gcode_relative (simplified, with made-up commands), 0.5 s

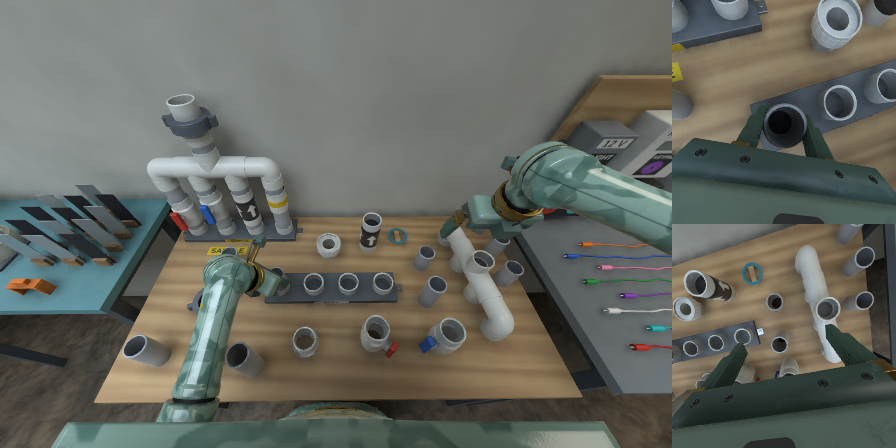R 453 -298 986, 27 1 -96, -1 -100 -1, 110. L 449 161 790, 44 -25 -86, -49 -87 0, 47. Base. Head 0 50. Camera 134 0 1397, 64 0 -77, 0 -100 0

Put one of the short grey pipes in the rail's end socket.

T2 G91 G1 X0.1 Y-0.4 Z0.0 A0.1 B-0.3 C0.0 S66.3
